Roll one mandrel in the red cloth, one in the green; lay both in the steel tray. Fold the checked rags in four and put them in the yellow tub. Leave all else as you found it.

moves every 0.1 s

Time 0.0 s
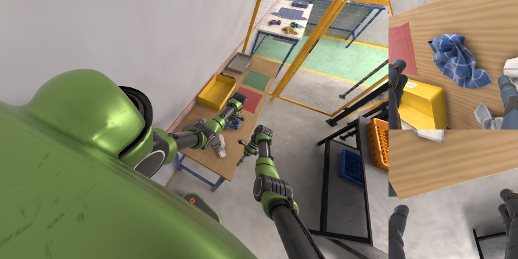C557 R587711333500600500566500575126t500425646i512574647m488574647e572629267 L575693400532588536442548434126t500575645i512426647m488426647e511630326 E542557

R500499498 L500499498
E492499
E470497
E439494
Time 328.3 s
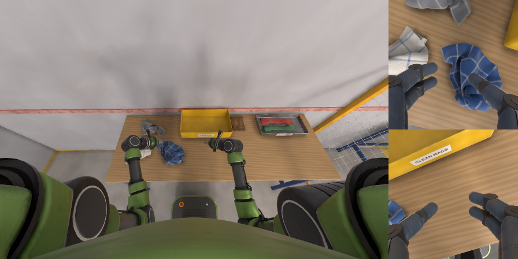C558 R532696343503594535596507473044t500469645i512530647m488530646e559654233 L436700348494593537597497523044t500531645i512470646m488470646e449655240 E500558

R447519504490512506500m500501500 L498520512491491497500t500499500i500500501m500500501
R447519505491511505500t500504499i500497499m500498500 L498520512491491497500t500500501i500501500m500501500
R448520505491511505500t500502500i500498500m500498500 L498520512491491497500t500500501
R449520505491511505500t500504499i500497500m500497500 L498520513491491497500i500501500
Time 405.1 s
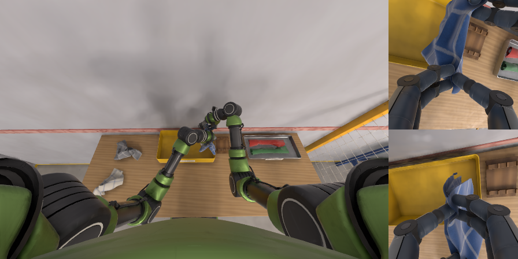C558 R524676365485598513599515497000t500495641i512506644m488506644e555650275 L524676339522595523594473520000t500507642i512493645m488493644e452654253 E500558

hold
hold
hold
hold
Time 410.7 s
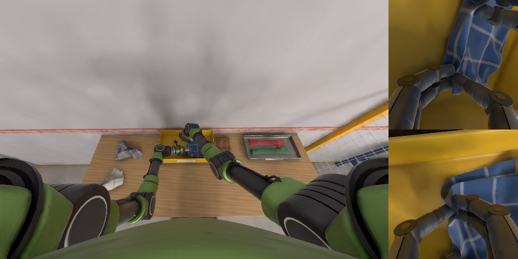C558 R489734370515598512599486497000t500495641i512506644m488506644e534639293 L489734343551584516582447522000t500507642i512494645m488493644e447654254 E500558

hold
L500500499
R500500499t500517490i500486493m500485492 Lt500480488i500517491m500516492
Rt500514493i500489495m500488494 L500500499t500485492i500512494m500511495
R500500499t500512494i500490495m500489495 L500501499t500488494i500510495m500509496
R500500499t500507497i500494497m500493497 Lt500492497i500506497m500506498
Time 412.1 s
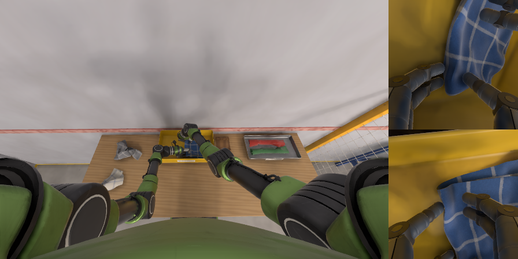C558 R486734370515598512599486497026t500478646i512521646m488521647e532637295 L486734343551585516582447522027t500523645i512479647m488479646e447654255 E500558

R491498498 L491498499t500504500i500496500m500496500
R492498498t500497500i500503500m500503500 L492498499
R493497499t500498500 L493497500i500498500
R495491499 L494494500
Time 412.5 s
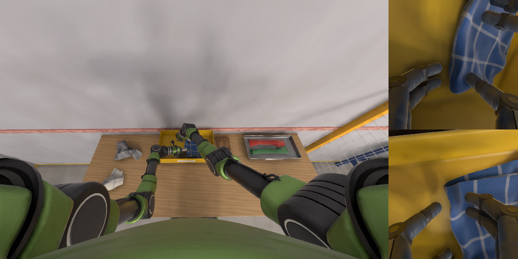C558 R484734370515598512599485497033t500474646i512525646m488525647e530636296 L483734343551585516582447522034t500526645i512475647m488475646e447654255 E500558

R496483499 L494490500
R498473498501500501500 L492484500
R501466498501500502500t500498500i500502500m500502500 L489478500t500501500i500499500m500499500
R509461496502500505500 L485473500500500502500
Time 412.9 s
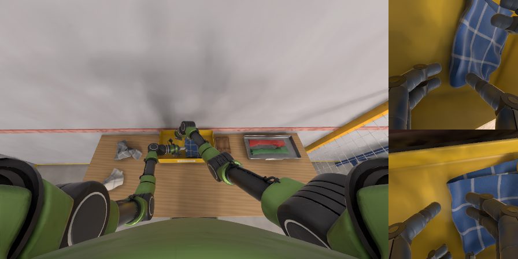C558 R483725370513598513599487497036t500473646i512526646m488526647e532639291 L480728344551585516582447521035t500527645i512475647m488475646e447655253 E500558

R519458494503500508500t500497500i500503500m500503500 L483470499501500504500t500502500i500498500m500498500
R530458490504500509500 L481469498502501506500
R539459488504500510500t500497500i500503500m500503500 L481468497502501507500t500502500i500498500m500497500
R545463486504499510500t500498500 L480469496502501508500m500498500
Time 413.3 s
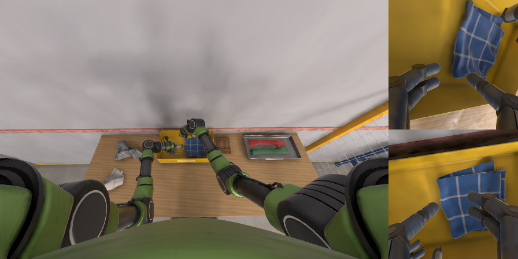C558 R493710367502598517600498496042t500470646i512529646m488529647e542647279 L473718343545588518585452520039t500529646i512473647m488473646e447655248 E500558

R547467485504499510500 L479470496502501508500t500502500i500498500m500497500
R546473484503500508500 L478471496503501508500i500498500
R544478483502501506500 L477473495502501508500t500502500i500498500
R542481481 L476475494502501509500
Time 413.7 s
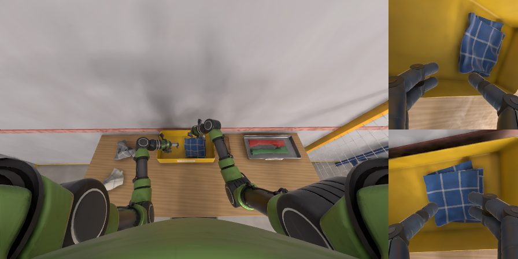C558 R508701362493598521600508496043t500469646i512530646m488530647e551652267 L465708342537591520590460518043t500531646i512471647m488470647e447655244 E500558

R542483479501502501500 L475477494502501510500
R543484476501502501500 L474479493501502511500
R544485474501502501500 L473481491501503512500
R544487472501502501500 L472482489501504512500
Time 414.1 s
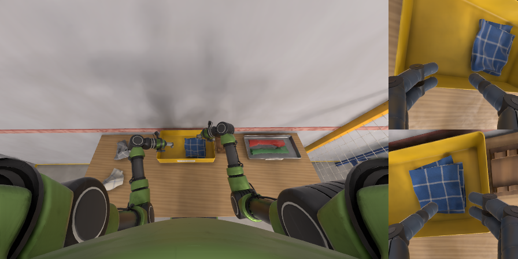C558 R523695354491597523599510494043t500469646i512530646m488530647e556654257 L455701340525595521595472515044t500531646i512470647m488470647e448655243 E500558

R544489471 L471484487501504512500
R542492471501502500500 L472486487500504512500
R539494472 L474488488500503511500
R532497476 L479491490500502509500
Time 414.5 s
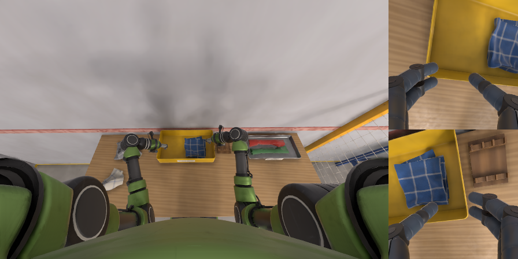C558 R537693345491597524599511493043t500469646i512530646m488530647e558655246 L445696336513597521598485510044t500531646i512470647m488470647e449655242 E500558

R524498482500501500500 L484493491500502507500
R515499489 L490496494
hold
hold
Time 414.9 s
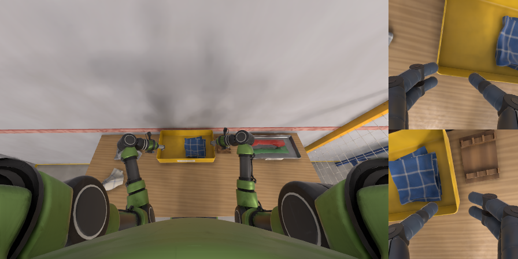C558 R542692341491597524599511492043t500469646i512530646m488530647e557655242 L442695335509597521599489509044t500531646i512470647m488470647e449655241 E500558

hold
hold
hold
B499502500
B496507500
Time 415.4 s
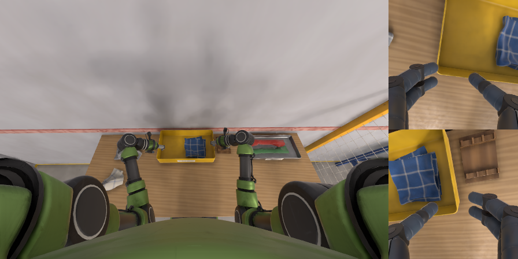C558 R542693341491597524599511492043t500469646i512530646m488530647e557655241 L442695334509597521599489509044t500531646i512470647m488470647e449655241 E500558

B491515500
B485524500
B481532500
B477539500
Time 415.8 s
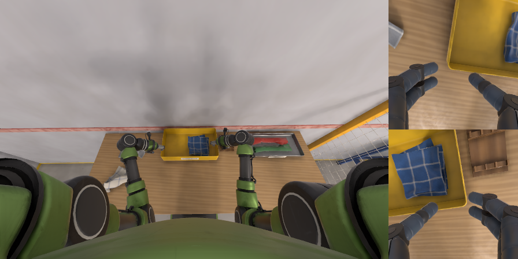C558 R541693340491597524599511492043t500469646i512530646m488530647e553655239 L441695333508598520599490509044t500531646i512470647m488470647e445655238 E500558

B473545500
B470550500
B469553500
B467556500
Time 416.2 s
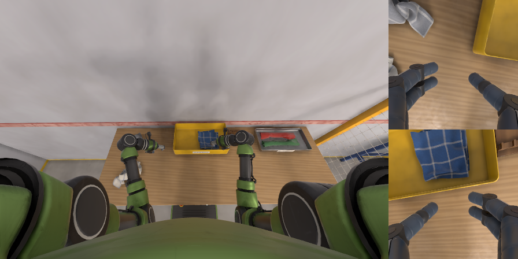C558 R542692341491597524599511492043t500469646i512530646m488530647e557655241 L442695334509597521599489509044t500531646i512470647m488470647e449655241 E500558

B465558500
B465559500
B466558500
B466557500
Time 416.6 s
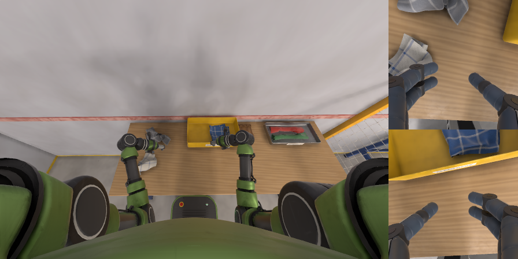C558 R542692341491597524599511492043t500469646i512530646m488530647e557655242 L442695335509597521599489509044t500531646i512470647m488470647e449655241 E500558

B468554500
B471550499
B474544499
B477538500
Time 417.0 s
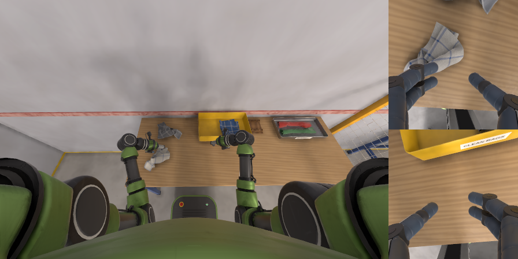C558 R543692342492597524599510492043t500469646i512530646m488530647e558655242 L442695335509597521599489509044t500531646i512470647m488470647e450655242 E500558

B481531500
B486524500
B491516500
B496507500
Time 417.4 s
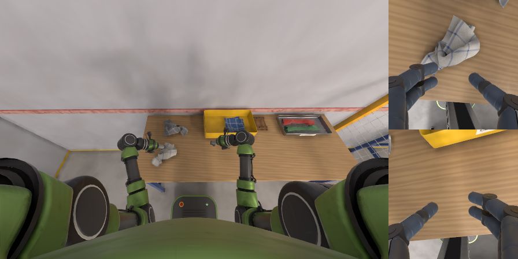C558 R543692342492597524599511492043t500469646i512530646m488530647e559655243 L443695335509597521599489509044t500531646i512470647m488470647e450655242 E500558

hold
hold
hold
hold
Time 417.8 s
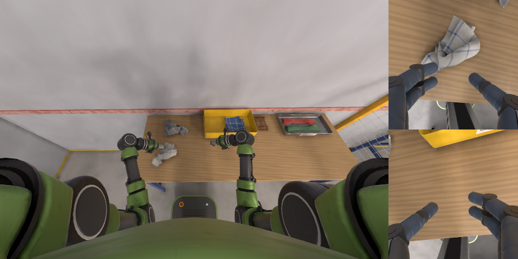C558 R542693341491597524599511492043t500469646i512530646m488530647e556655241 L442695334509598520599489509044t500531646i512470647m488470647e448655241 E500558

hold
hold
hold
hold
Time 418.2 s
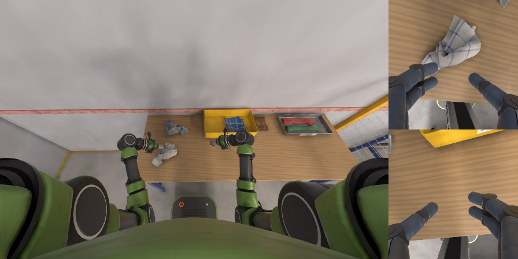C558 R542692341492597524599511492043t500469646i512530646m488530647e558655242 L442695335509597521599489509044t500531646i512470647m488470647e449655241 E500558

hold
L499506497499498501500
L496513494497496501500
L492524491495494502500
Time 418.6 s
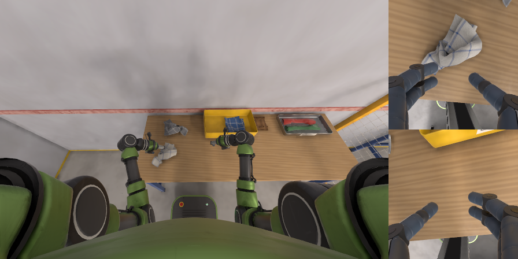C558 R542693341491597524599511492043t500469646i512530646m488530647e557655241 L441697334508598519599490511044t500531646i512470647m488470647e449655240 E500558

L489532489493492502500
L487539487491490503500
L486543486490489504500
L487543486490489504500
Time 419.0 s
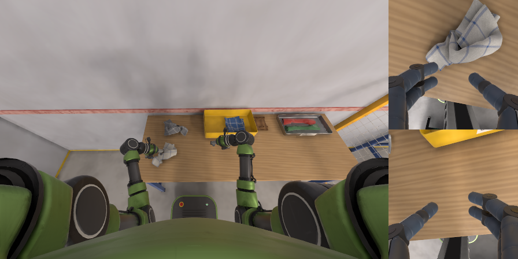C558 R542692341491597524599511492043t500469646i512530646m488530647e557655242 L437710330503599510597495522044t500531646i512470647m488470647e450655240 E500558

L488540487491490504500
L490532489493492503500
L492524491495493502500
L495514494
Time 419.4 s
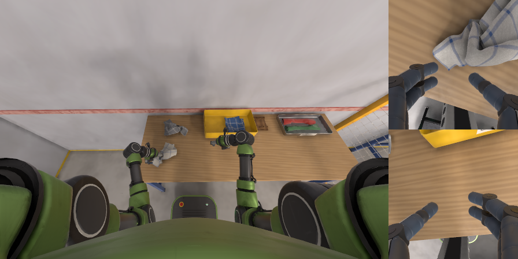C558 R542693341491597524599511492043t500469646i512530646m488530647e557655241 L433722326499600501594501533044t500531646i512470647m488470647e449655240 E500558

L498506496499498501500
hold
hold
hold
